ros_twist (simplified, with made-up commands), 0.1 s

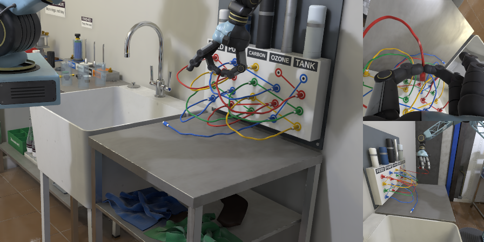R 708 -1 1122, -13 23 -96, -69 68 26, 0, tips 0 -13 158, 30 94 176, 0 9 160, -30 94 176. Base. Camera -33 -1335 1436, 40 87 -30, 91 -40 5

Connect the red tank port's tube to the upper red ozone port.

twist: {linear: {x: 0.196, y: -0.035, z: 0.137}, angular: {x: 0.30, y: 0.11, z: -1.35}}
gripper: {position: 0.000}
thumb: {thumb_x: 0.000, thumb_y: 0.000, thumb_z: 0.000}
index: {index_x: 0.000, index_y: 0.000, index_z: 0.000}
middle: {middle_x: 0.000, middle_y: 0.000, middle_z: 0.000}
ring: {ring_x: 0.000, ring_y: 0.000, ring_z: 0.000}
cmd_vel: {linear: {x: 0.000, y: 0.000}, angular: {z: 0.00}}
